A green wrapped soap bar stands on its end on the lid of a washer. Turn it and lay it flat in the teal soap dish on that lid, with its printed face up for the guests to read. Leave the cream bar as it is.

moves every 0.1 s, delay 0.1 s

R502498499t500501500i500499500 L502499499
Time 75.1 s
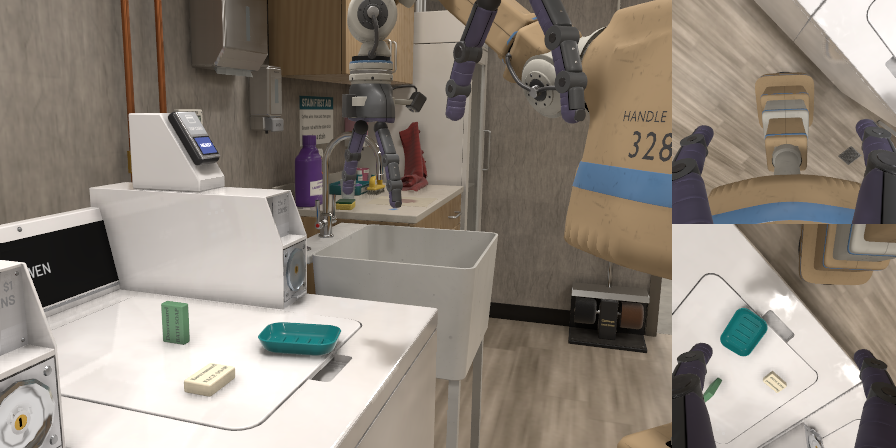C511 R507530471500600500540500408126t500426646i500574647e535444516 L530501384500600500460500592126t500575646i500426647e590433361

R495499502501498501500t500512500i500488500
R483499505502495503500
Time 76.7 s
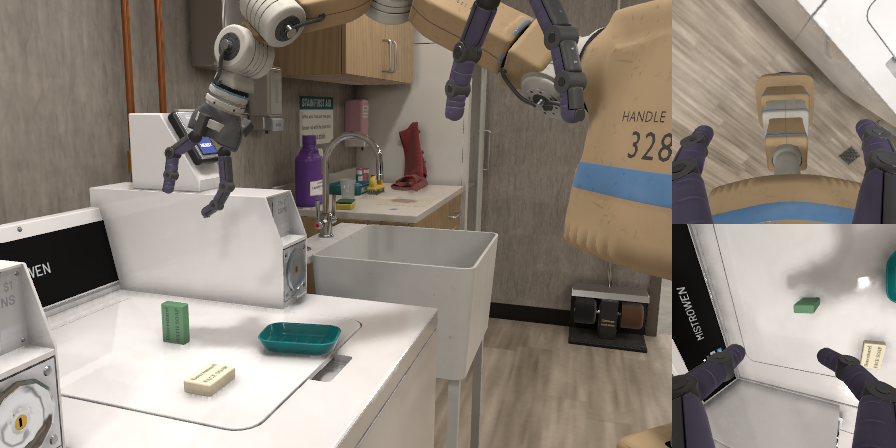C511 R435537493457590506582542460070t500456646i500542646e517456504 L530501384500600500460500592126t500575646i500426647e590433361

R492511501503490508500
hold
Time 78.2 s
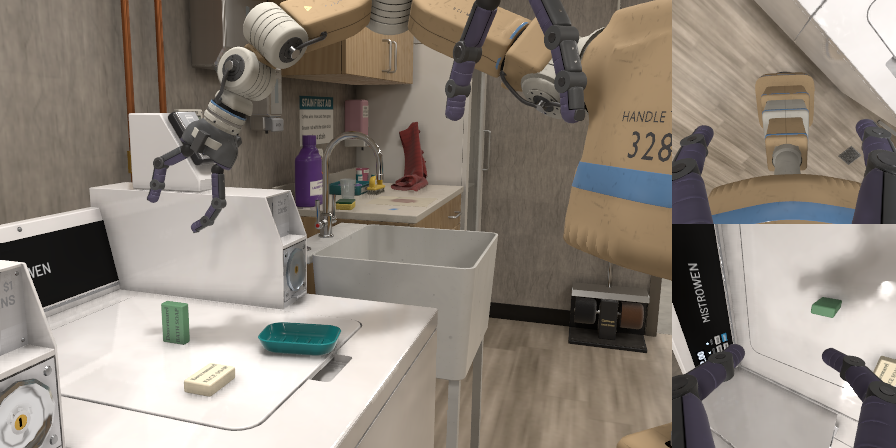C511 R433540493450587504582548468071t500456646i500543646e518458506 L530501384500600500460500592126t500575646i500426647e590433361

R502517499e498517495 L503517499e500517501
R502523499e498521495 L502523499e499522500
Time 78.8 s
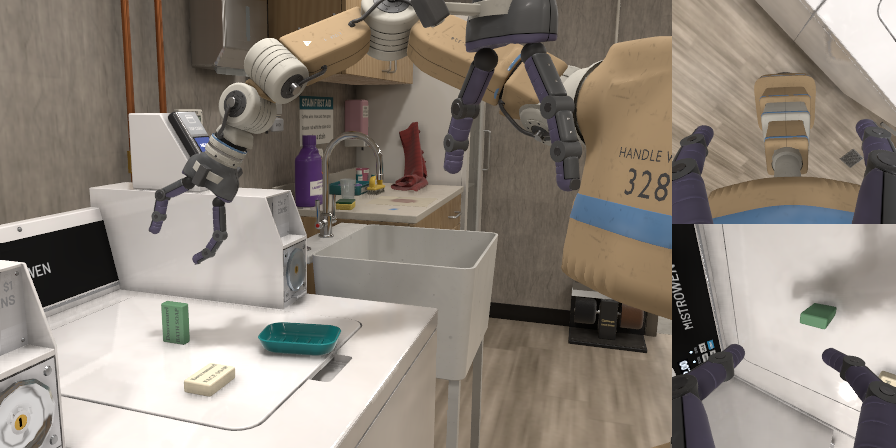C511 R433554493450587504582548468071t500456646i500543646e517468505 L530515384500600500460500592126t500575646i500426647e591442360

R502518499e498522497 L503520499e498523502
R502519500e498522497 L502521499e498523501
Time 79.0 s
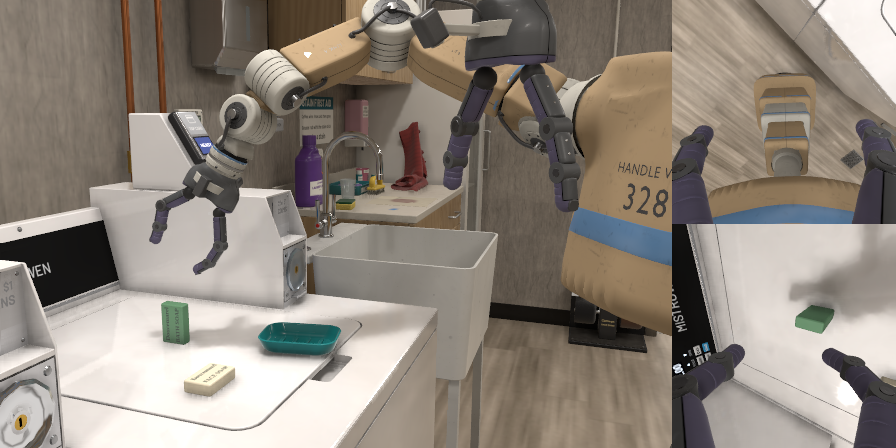C511 R433559493450587504582548468071t500456646i500543646e517474505 L530520384500600500460500592126t500575646i500426647e591449361

R502519500e498522497 L502520499e499522501
R502518500e498522497 L502519499e499522502
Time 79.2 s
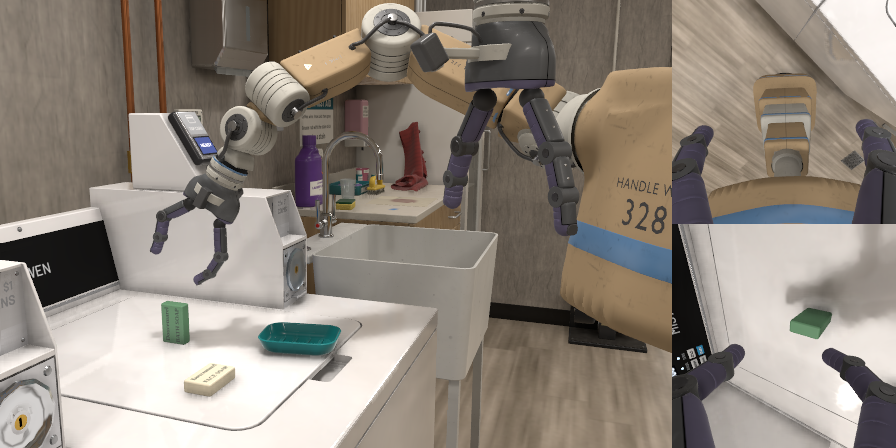C511 R433562493450587504582548468071t500456646i500543646e517476505 L530523384500600500460500592126t500575646i500426647e591451360

R501513499e499519497 L502514500e500521503
R502507499e500514497 L502508500e500516503
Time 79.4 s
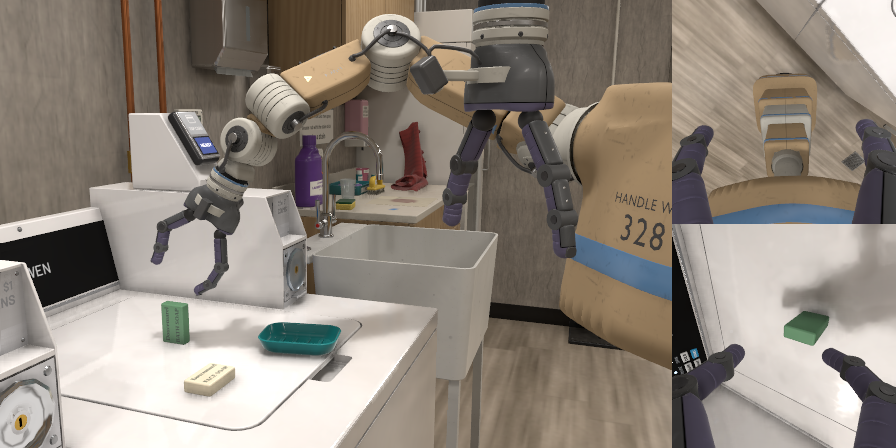C511 R433567493450587504582548468071t500456646i500543646e517482504 L530528384500600500460500592126t500575646i500426647e592457361

Re499506497
hold
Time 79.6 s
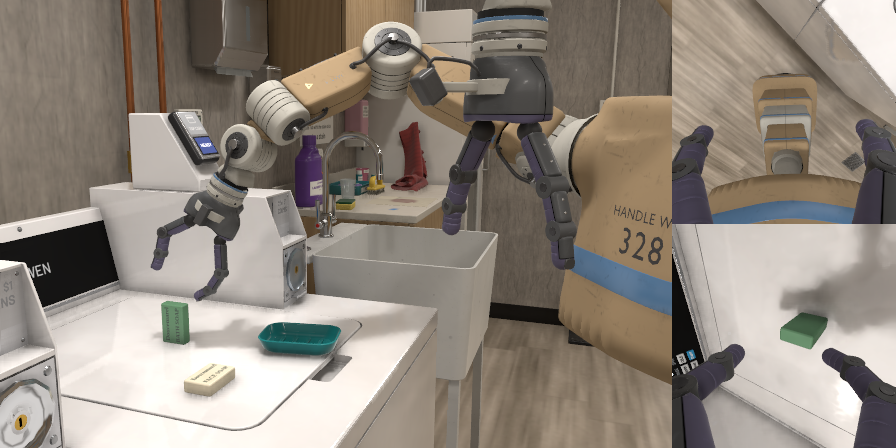C511 R433568493450587504582548468071t500456646i500543646e518483504 L530529384500600500460500592126t500575646i500426647e592459361

hold
hold
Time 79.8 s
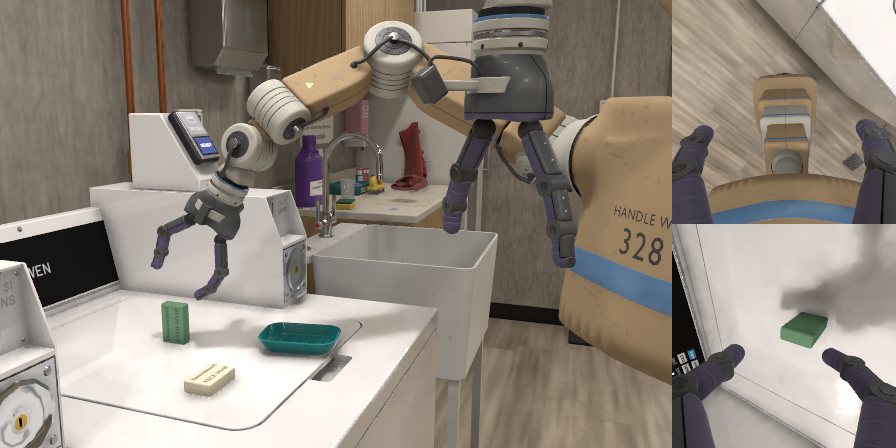C511 R433567493450587504582548468071t500456646i500543646e518482504 L531528384500600500460500592126t500575646i500426647e592458361

R501501500 L502500499
R500510499
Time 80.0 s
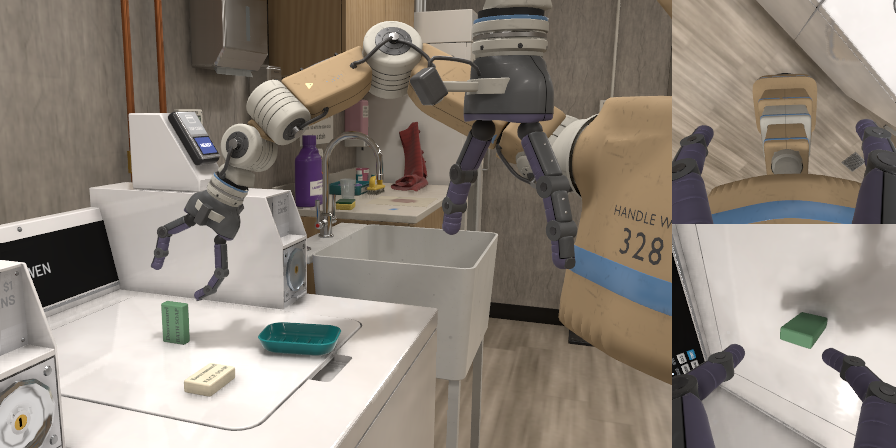C511 R433568493450587504582548468071t500456646i500543646e518483504 L530529384500600500460500592126t500575646i500426647e592458361

R499520498
R498527498
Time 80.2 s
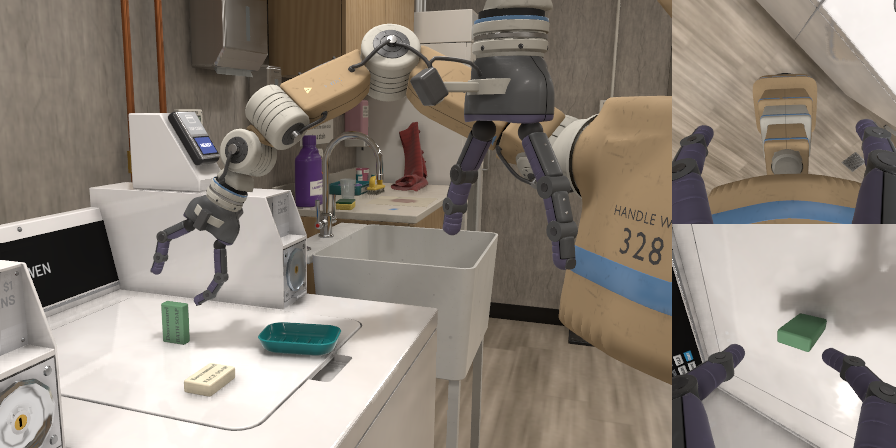C511 R433571492450587504582548468071t500456646i500543646e517484504 L531529384500600500460500592126t500575646i500426647e592458361

R498529498
R499525498
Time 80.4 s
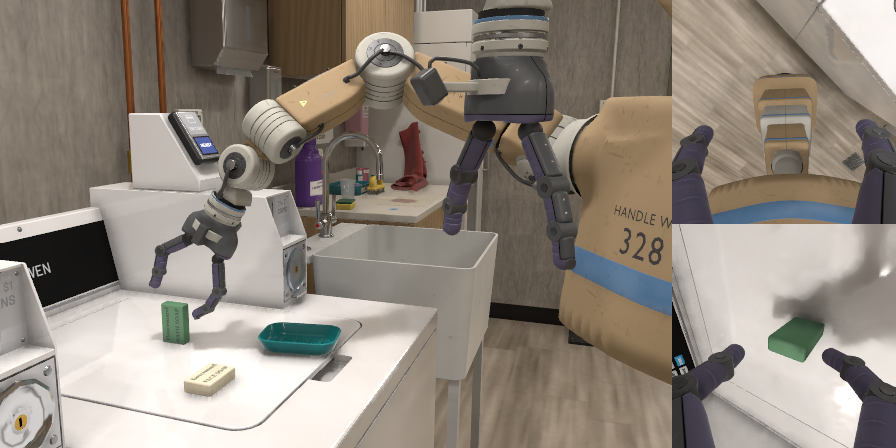C511 R432579492451587504582548468071t500456646i500543646e514489503 L530529384500600500460500592126t500575646i500426647e592458361

R500516498500499501500
R501508499
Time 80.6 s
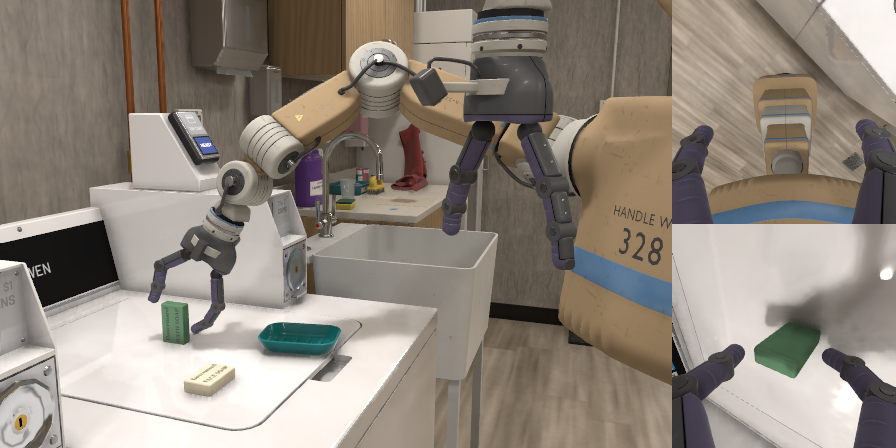C511 R431582492451587504582548468071t500456646i500543646e513490502 L530529384500600500460500592126t500575646i500426647e592458361

hold
hold
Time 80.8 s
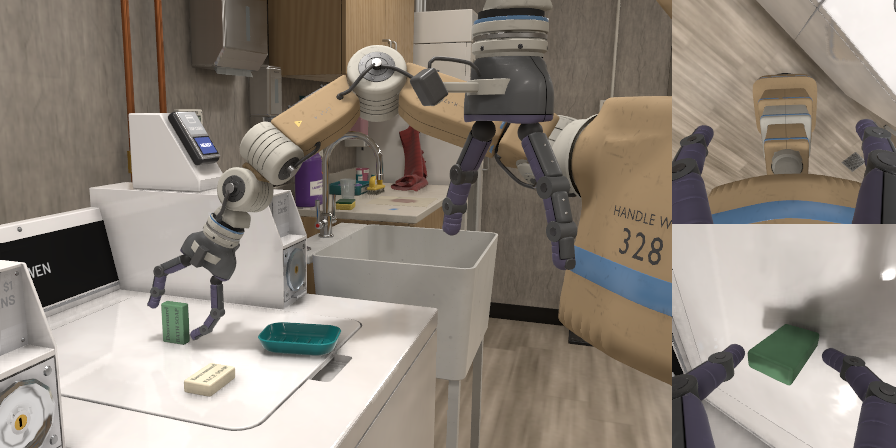C511 R431584492450586504582549469071t500456646i500543646e512492502 L531529384500600500460500592126t500575646i500426647e592458361

hold
Rt500512500i500488500
hold
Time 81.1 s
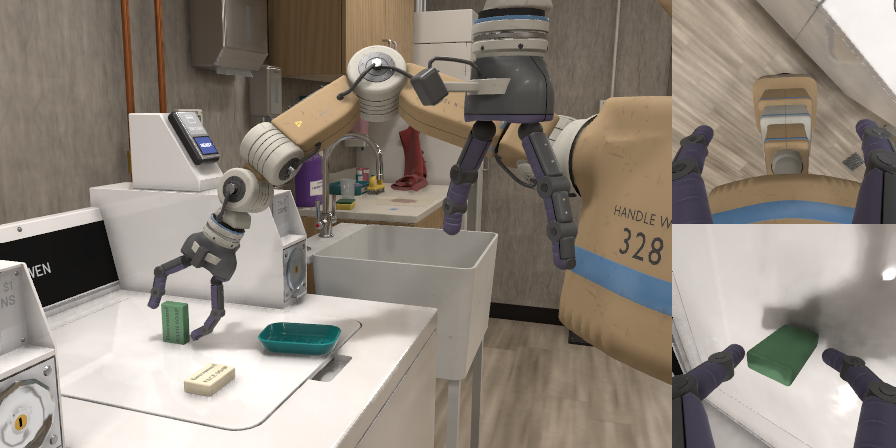C511 R431584492450586504582549469071t500456646i500543646e512492502 L531529384500600500460500592126t500575646i500426647e592458361

Rt500512500i500488500
Rt500512500i500488500
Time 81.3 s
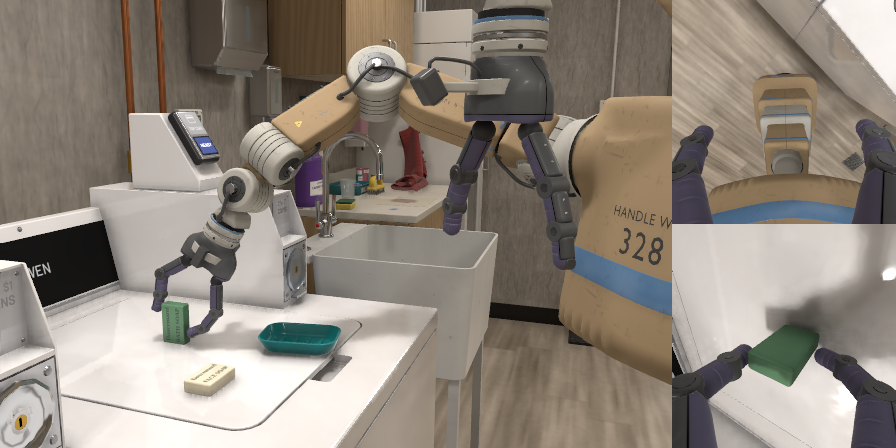C511 R431584492450586504582549469051t500466646i500533646e512492502 L531529384500600500460500592126t500575646i500426647e592458361

Rt500503499i500496499
Rt500508498i500487497
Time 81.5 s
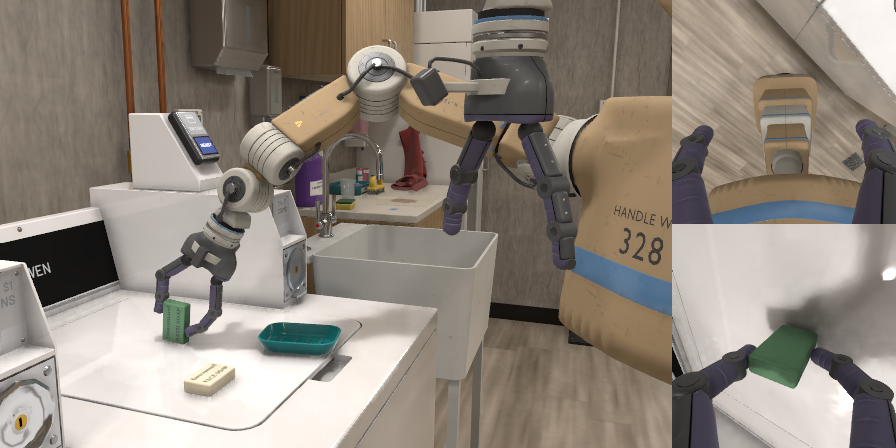C511 R431583492450586504582549469044t500470646i500531647e512492502 L531529384500600500460500592126t500575646i500426647e592458361

Rt500512495i500478493
Rt500515496i500477493
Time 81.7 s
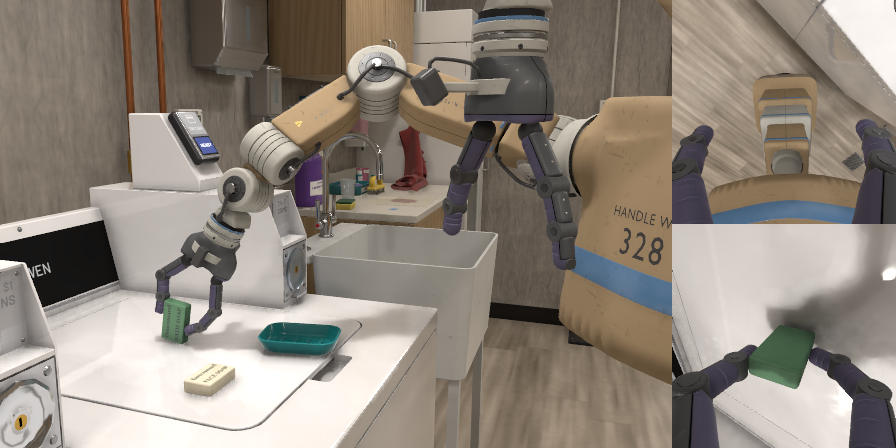C511 R431584492450586504582549469041t500472645i500529646e512492502 L531529384500600500460500592126t500575646i500426647e592458361

R504493499499502500500t500517495i500474492
R507483498497504500500
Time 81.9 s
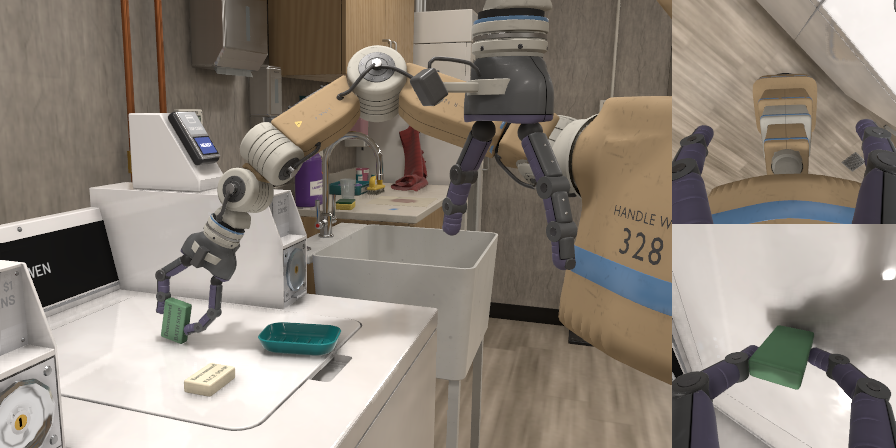C511 R431583492450587504581548468040t500473645i500529646e513491503 L530529384500600500460500592126t500575646i500426647e592458361

R515476497493510501500
R525474497487517502500
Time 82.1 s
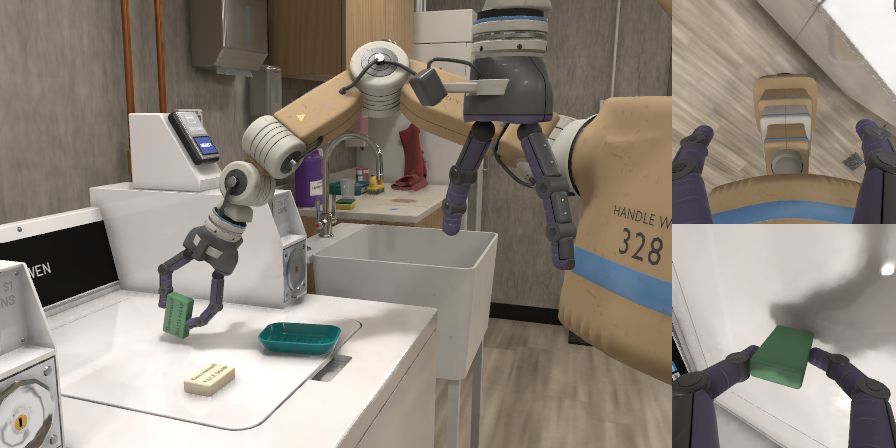C511 R434579491450586503579547461039t500473645i500528646e515488505 L530529384500600500460500592126t500575646i500426647e592458361

R535476496483522503500
R542480495482523503500
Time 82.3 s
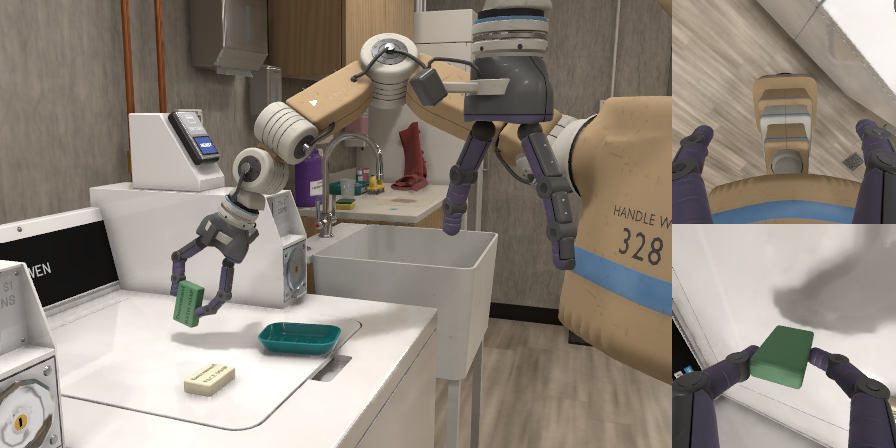C511 R438575491449586501573545449039t500473645i500528646e517486508 L531529384500600500460500592126t500575646i500426647e592458361

R549484494481524502500
R551488494481524502500
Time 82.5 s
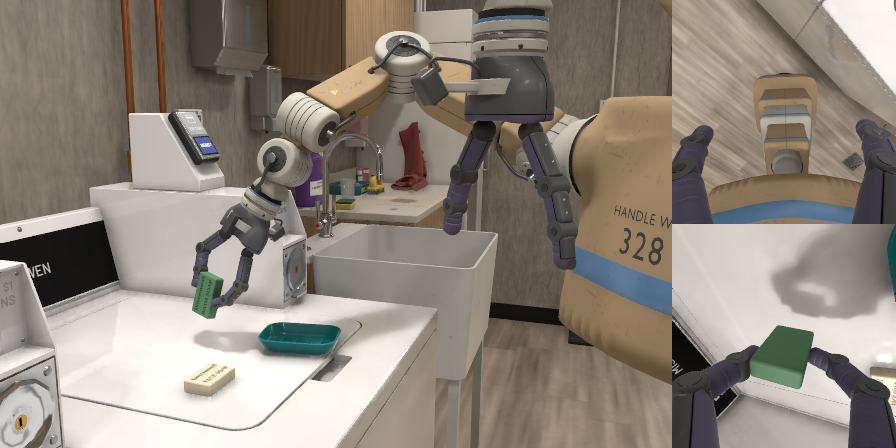C511 R450571489446584498559536428039t500473645i500528646e526484520 L531529384500600500460500592126t500575646i500426647e592458361

R551494494482523502500
R550499494481524502500
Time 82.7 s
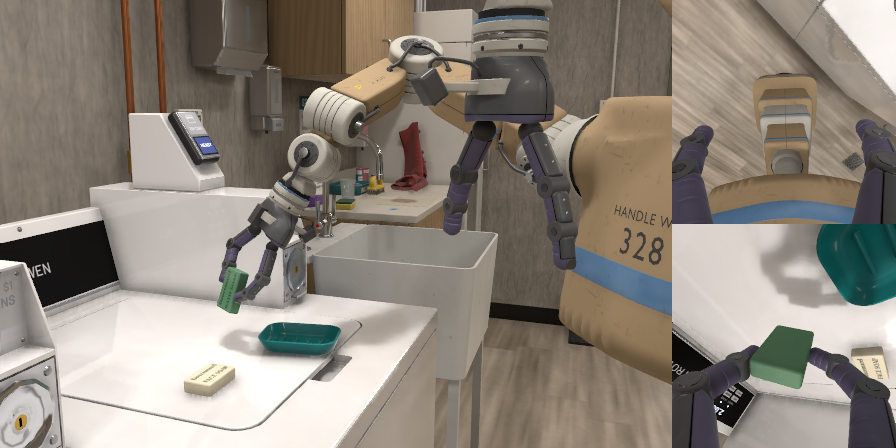C511 R460569488444583496546527415039t500473645i500528646e532486527 L531529384500600500460500592126t500575646i500426647e592458361

R544503494482524502500
R537507496483523502500
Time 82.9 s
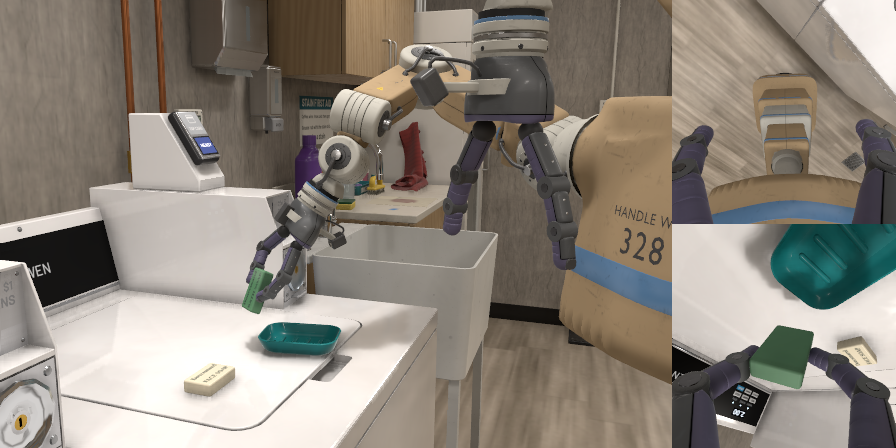C511 R469570487442581495530515406039t500473645i500528646e535489532 L531529384500600500460500592126t500575646i500426647e592458361

R526510497486519502500
R516512498489514501500
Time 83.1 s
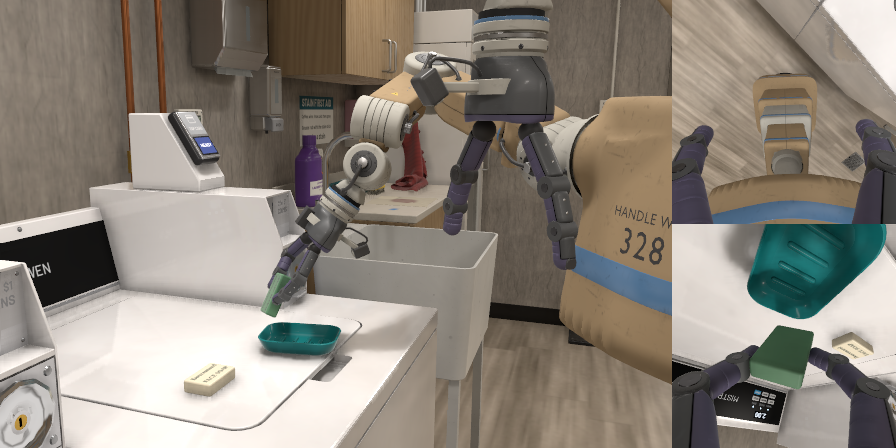C511 R475572486439579495516506401039t500473645i500528646e537491534 L531529384500600500460500592126t500575646i500426647e592458361

R508510499494508500500
hold
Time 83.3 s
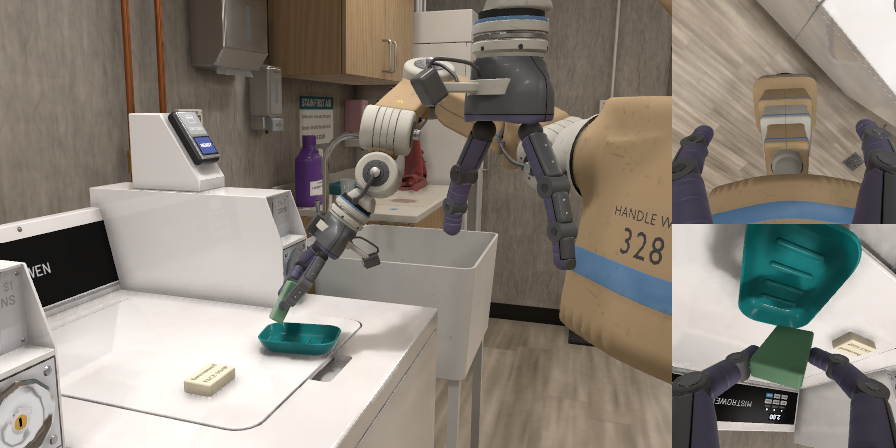C511 R476575486439579495509500400039t500473645i500528646e536493535 L530529384500600500460500592126t500575646i500426647e592459361

hold
R502498499
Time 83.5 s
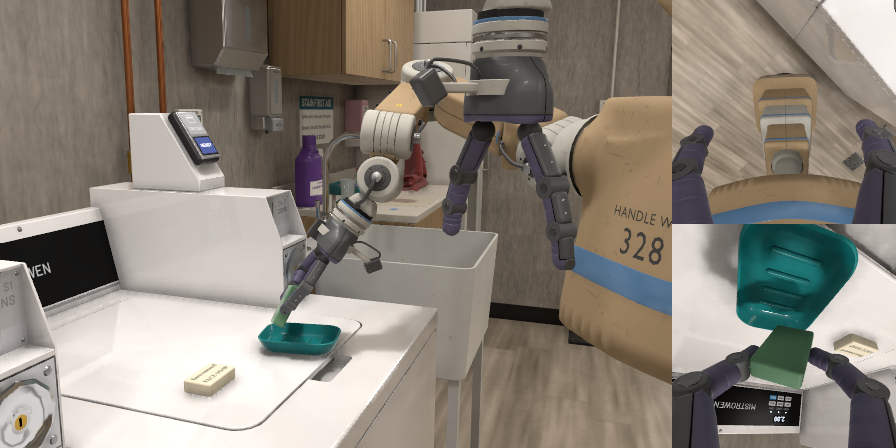C511 R476575486439579495509500400039t500473645i500528646e536493535 L531529384500600500460500592126t500575646i500426647e592458361

hold
R501501500
R500506500502501501500
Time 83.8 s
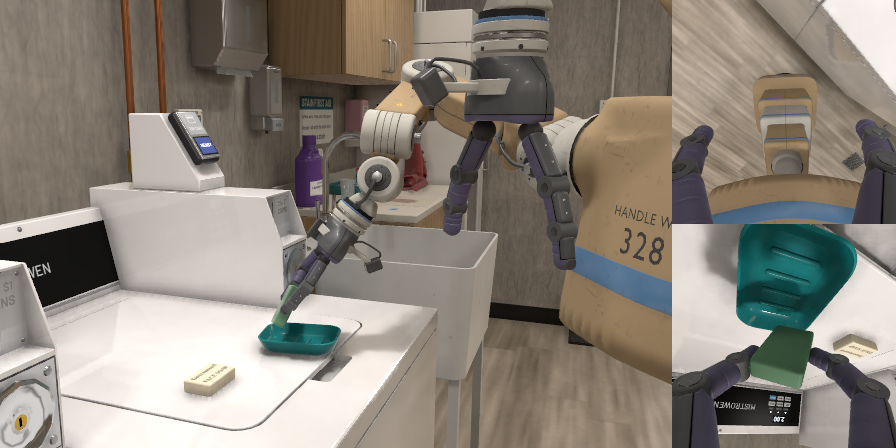C511 R476575486439579495509500400039t500473645i500528646e536493535 L531529384500600500460500592126t500575646i500426647e592458361

R500511500503501501500
R500512499504501501500
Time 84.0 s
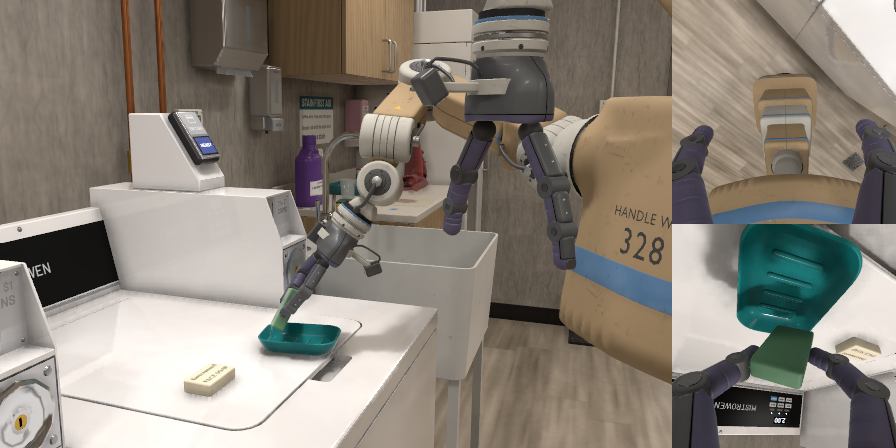C511 R476578487439579497508502400039t500473645i500528646e533492532 L531529384500600500460500592126t500575646i500426647e592458361

R501509500
R502506500
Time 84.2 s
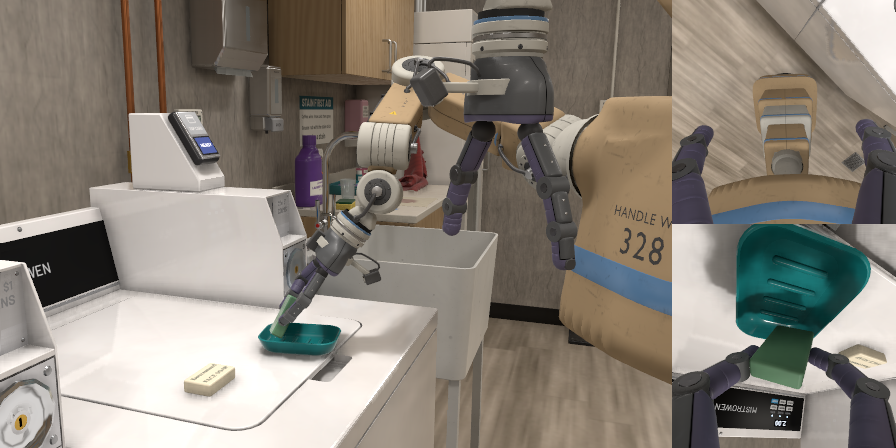C511 R476580487438579499507505400039t500473645i500528646e531492530 L530529384500600500460500592126t500575646i500426647e592458361

R504503500
R506501500
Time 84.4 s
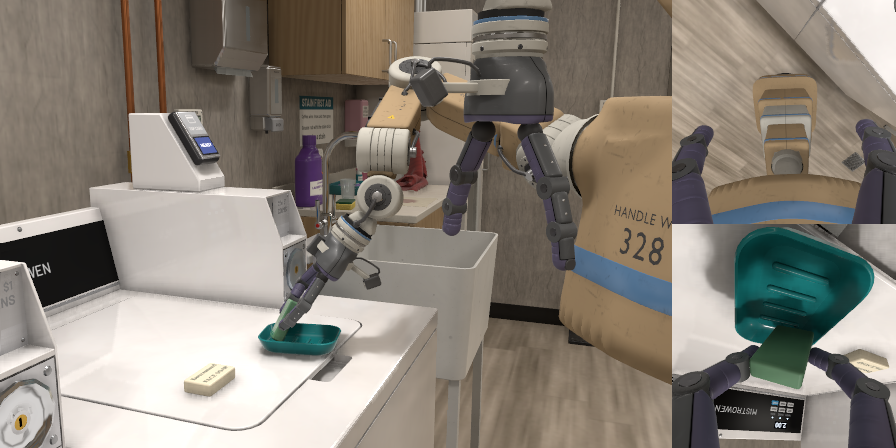C511 R476582487438579499507505400039t500473645i500528646e531493530 L531529384500600500460500592126t500575646i500426647e592458361

R509501500
R512503500
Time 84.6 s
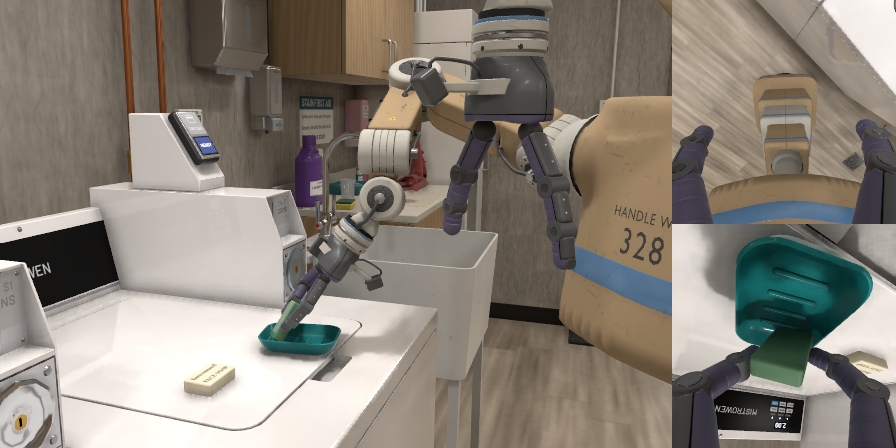C511 R477582487438578499507505400039t500473645i500528646e531493531 L531529384500600500460500592126t500575646i500426647e592458361

R513506500
R512507501
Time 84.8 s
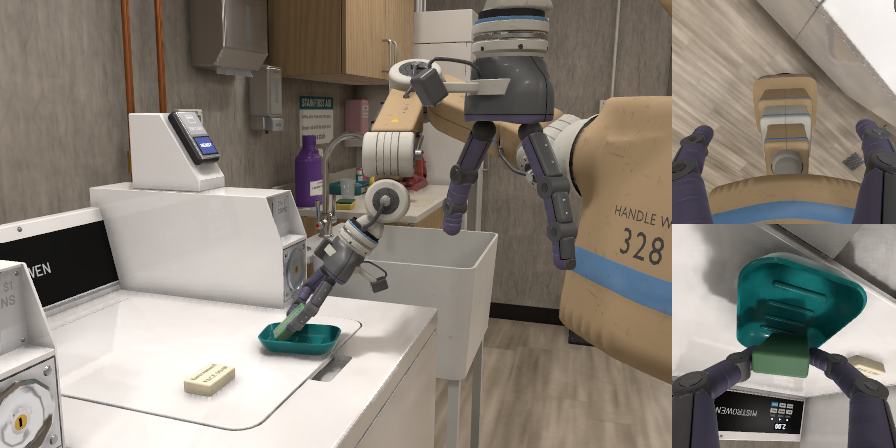C511 R480583487438578499507505400037t500473645i500527646e531494531 L531529384500600500460500592126t500575646i500426647e592458361

R510508501
R508508500
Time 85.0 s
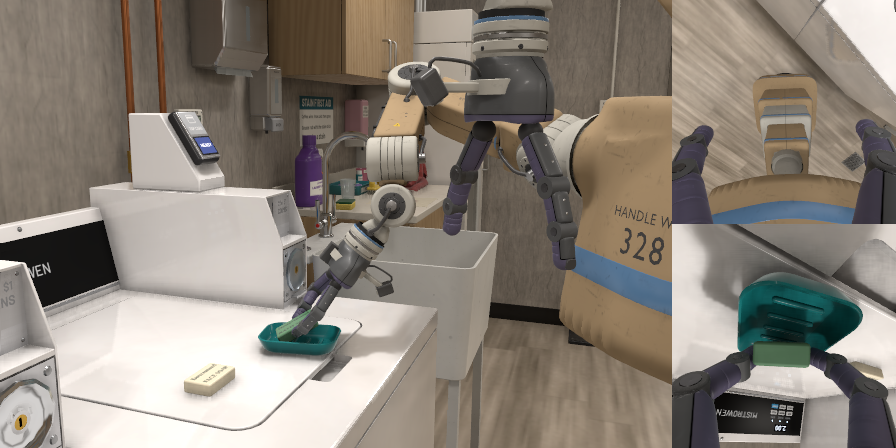C511 R481585487438578499507505400037t500473645i500527646e531495531 L531529384500600500460500592126t500575646i500426647e592458361

R505506500
R503503500
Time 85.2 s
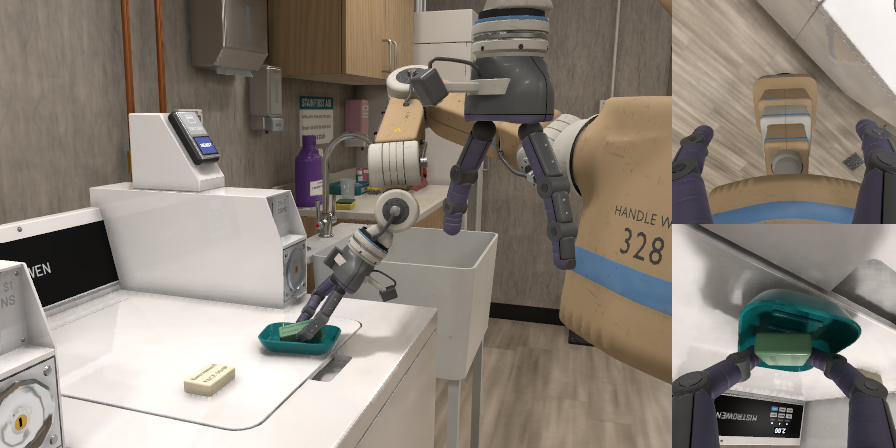C511 R482587487438578499507505400037t500473645i500526646e530497532 L531529384500600500460500592126t500575646i500426647e592458361

R503502500
R502500499
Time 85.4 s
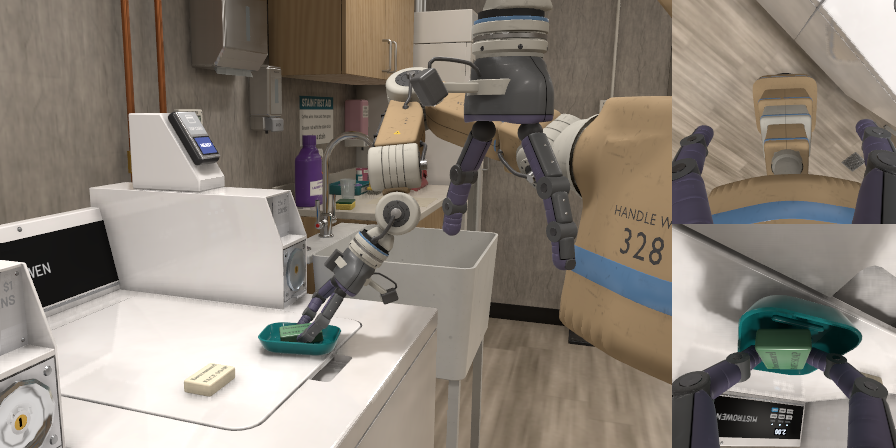C511 R483588488438578499507505400037t500473645i500526646e530498532 L531529384500600500460500592126t500575646i500426647e592458361

hold
hold
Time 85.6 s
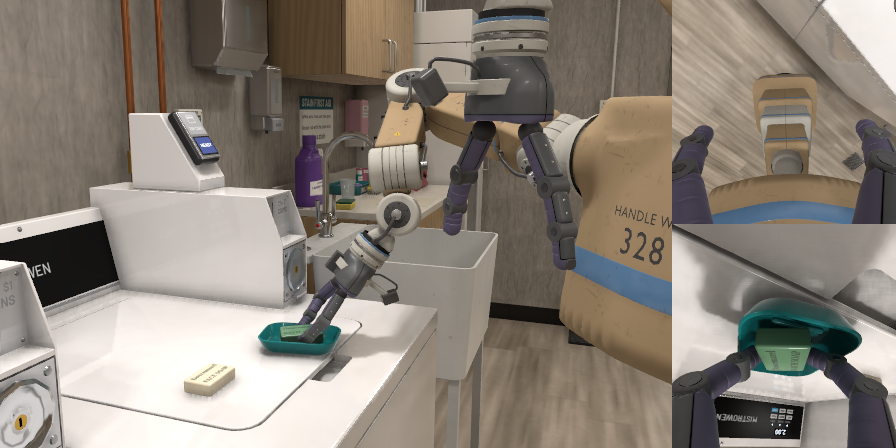C511 R483588487438578499507504400037t500473645i500526646e530498532 L531529384500600500460500592126t500575646i500426647e592458361

hold
Rt500508498i500488496
R502500500t500499500i500499500
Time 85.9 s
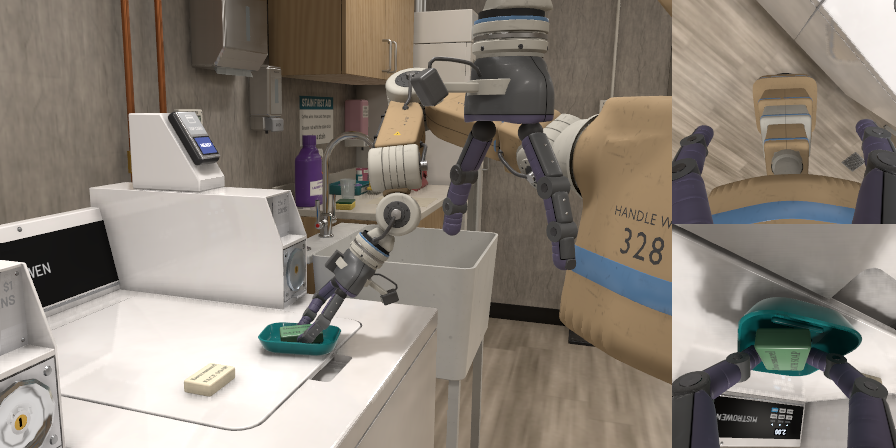C511 R483588487438578499507504400037t500473645i500526646e530498532 L531529384500600500460500592126t500575646i500426647e592458361

R502499500t500498500i500502500
R501497499t500496500i500504500
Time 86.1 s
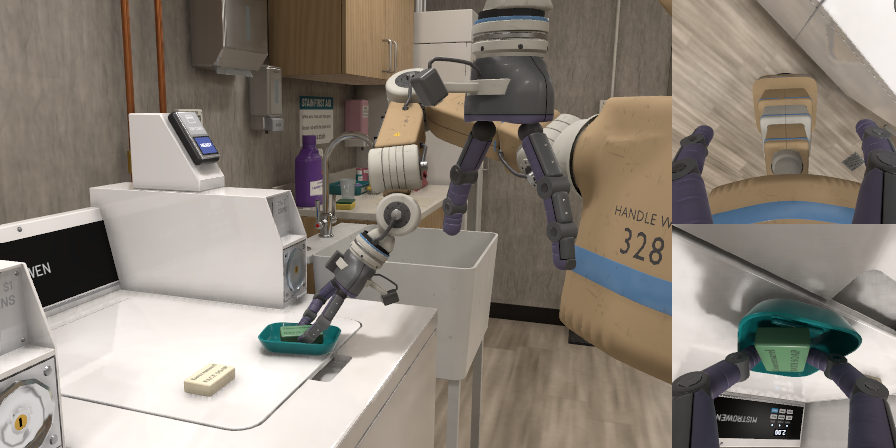C511 R483588488438579499507504400040t500471645i500527646e530498532 L531529384500600500460500592126t500575646i500426647e592458361

R501491499i500504500
R501483499
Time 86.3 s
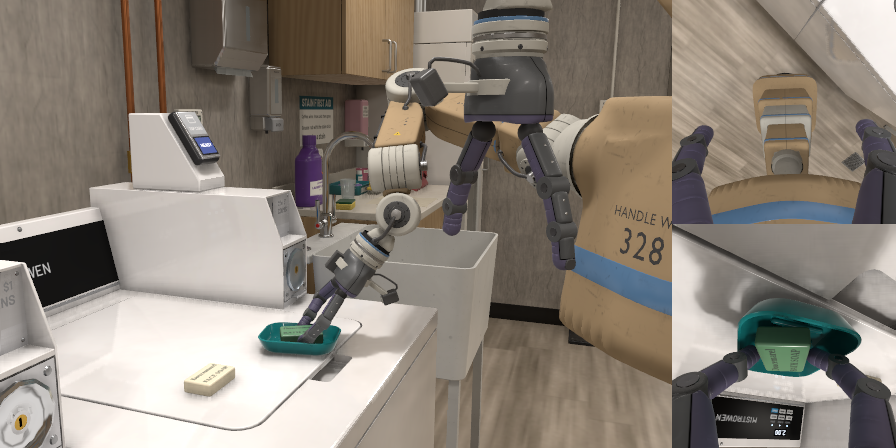C511 R483587488438579499507505400044t500469645i500530646e530497532 L530529384500600500460500592126t500575646i500426647e592458361

R501470499i500502500
R502460499t500498500i500502500
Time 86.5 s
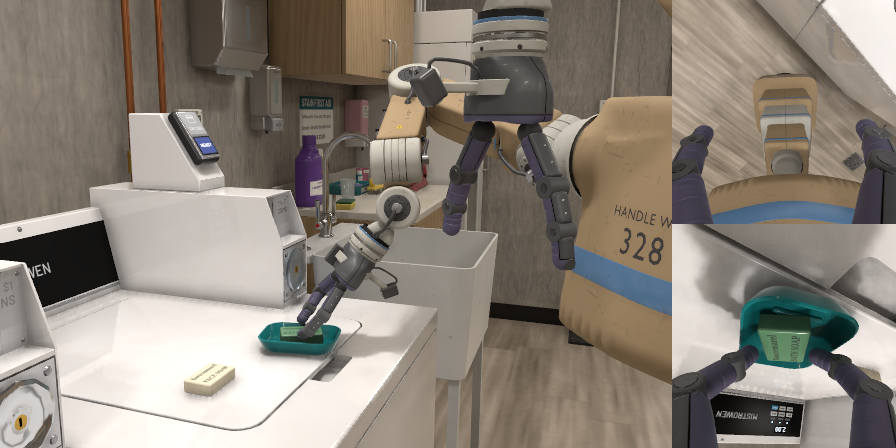C511 R483584488438579499507505400046t500469645i500531646e531496532 L530529384500600500460500592126t500575646i500426647e592458361

R502453499t500498501
R502453500i500502501e524468499
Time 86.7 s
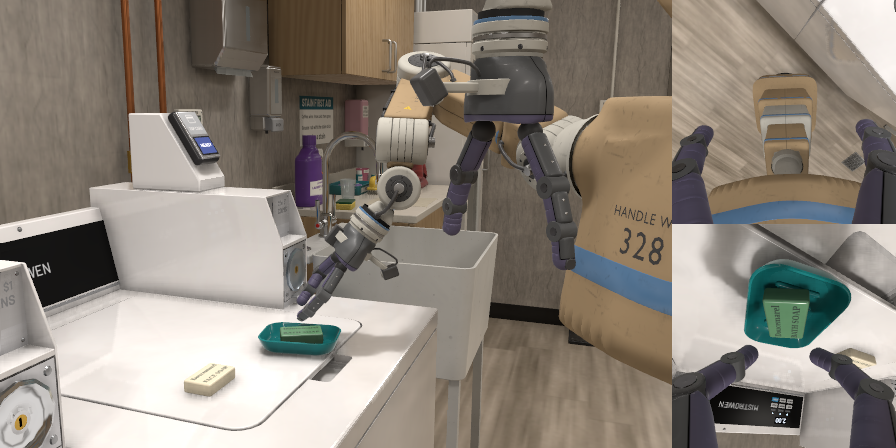C511 R483573487438579499508504400048t500467645i500532646e536487532 L531529384500600500460500592126t500575646i500426647e592458361

R501460500e522472497
R501472499e516481498
